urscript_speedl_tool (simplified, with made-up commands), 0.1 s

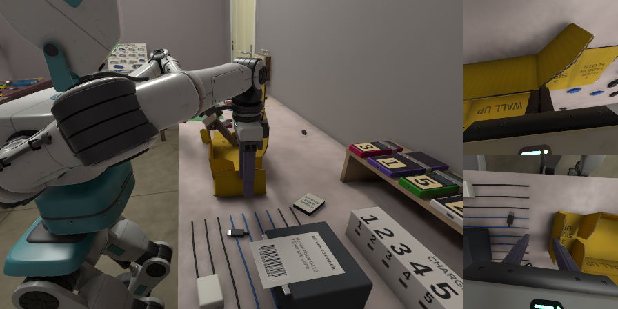R 32 333 498, 0 100 0, -9 0 100, 62. L 6 385 855, 62 78 6, -10 0 100, 2. Camera 405, -1 46 89, 100 1 0

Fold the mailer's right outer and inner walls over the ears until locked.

right: speedl(in_tool([-0.001, 0.075, -0.063, 0.00, 0.00, 0.00]), a=5)
right: rq_move(131)
left: speedl(in_tool([0.000, 0.000, 0.000, 0.00, 0.00, 0.00]), a=5)
left: rq_move(255)
